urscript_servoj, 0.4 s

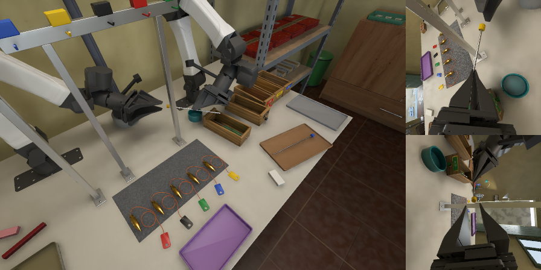R joints 89 -6 152 -36 137 104, 162 89 911, 75 62 -23, 17 17 97, 26. L joints -13 -15 139 60 40 36, 231 188 894, 13 -76 -64, -72 37 -58, 3. Camera 650 -97 1301, -54 41 -74, 62 78 -2
servoj([1.5553, -0.1022, 2.6530, -0.6257, 2.3980, 1.8134]) # right
rq_move(165) # right
servoj([-0.2247, -0.2675, 2.4177, 1.0548, 0.6985, 0.6212]) # left
rq_move(245) # left

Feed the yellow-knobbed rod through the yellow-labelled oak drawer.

servoj([1.5098, -0.0223, 2.5968, -0.6585, 2.3512, 1.7994]) # right
rq_move(166) # right
servoj([-0.2247, -0.2675, 2.4177, 1.0552, 0.6985, 0.6193]) # left
rq_move(255) # left
